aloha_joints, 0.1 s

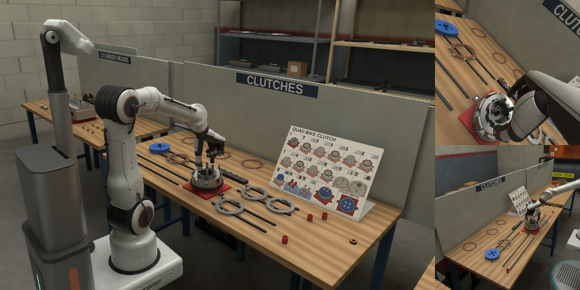R joints -19 -9 122 -9 35 -9, 532 189 123, -1 -1 -100, 94 33 -1, 58, tips 22 12 176, 21 120 178, 9 62 105, -14 57 94, -30 55 84. Torso joints 389. Base. Camera -373 -885 755, 63 69 -36, 75 -67 2
[-0.340, -0.152, 2.136, -0.165, 0.604, -0.150, 0.43, 0.022, 0.012, 0.176, 0.021, 0.120, 0.178, 0.009, 0.062, 0.105, -0.014, 0.057, 0.094, -0.030, 0.055, 0.084, 0.389, 0.000, 0.000, 0.000]

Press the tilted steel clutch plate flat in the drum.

[-0.312, -0.146, 2.133, -0.040, 0.605, -0.329, 0.42, 0.022, 0.013, 0.176, 0.021, 0.121, 0.178, 0.009, 0.062, 0.105, -0.014, 0.058, 0.094, -0.030, 0.055, 0.084, 0.389, 0.000, 0.000, 0.000]
